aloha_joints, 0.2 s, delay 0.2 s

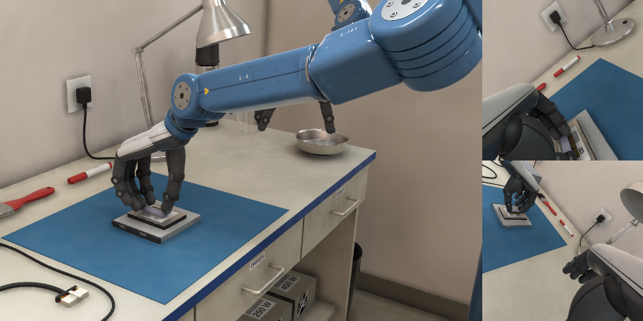R joints 28 67 -96 135 -13 -79 111, 361 -301 140, 0 0 -100, 96 -29 0, 136, tips 21 -15 175, 30 149 177, 5 149 178, -18 150 173, -40 147 146. L joints 48 14 -85 69 40 -34 20, 717 -113 50, 1 -1 -100, -67 74 -1, 30, tips 20 -40 177, 29 -89 178, 5 -93 178, -18 -85 173, -39 -88 155. Torso joints 620. Camera 830 1014 562, -23 -91 -35, -97 24 3
[0.835, 0.238, -1.484, 1.197, 0.695, -0.597, 0.347, 0.22, 0.020, -0.040, 0.177, 0.029, -0.089, 0.178, 0.005, -0.093, 0.178, -0.018, -0.085, 0.173, -0.039, -0.088, 0.155, 0.488, 1.164, -1.671, 2.352, -0.230, -1.382, 1.940, 1.00, 0.021, -0.015, 0.175, 0.030, 0.149, 0.177, 0.005, 0.149, 0.178, -0.018, 0.150, 0.173, -0.040, 0.147, 0.146, 0.620]

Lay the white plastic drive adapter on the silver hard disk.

[0.834, 0.238, -1.484, 1.197, 0.694, -0.597, 0.347, 0.37, 0.021, -0.026, 0.177, 0.029, -0.108, 0.179, 0.005, -0.109, 0.178, -0.019, -0.109, 0.174, -0.040, -0.107, 0.157, 0.488, 1.164, -1.671, 2.352, -0.231, -1.382, 1.940, 1.00, 0.021, -0.015, 0.175, 0.030, 0.149, 0.176, 0.005, 0.149, 0.178, -0.018, 0.150, 0.173, -0.039, 0.148, 0.146, 0.620]
